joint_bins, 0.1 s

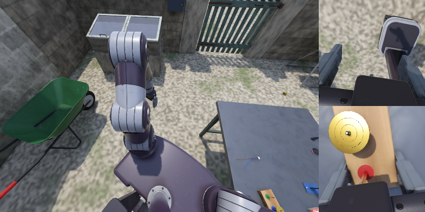R joints 74 70 29 47 23 45 -137, 240 -603 861, 23 22 -95, 70 -72 0, 70. L joints 36 3 32 117 0 28 -36, 294 355 1106, 0 0 -100, 0 -100 0, 94. Torso joints 860. Base. Camera -4 41 1722, 43 33 -84, 61 -80 0

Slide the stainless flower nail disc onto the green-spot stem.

128 120 131 134 128 127 128 162 128 128 128 128 128 128 128 255 128 128 128 128
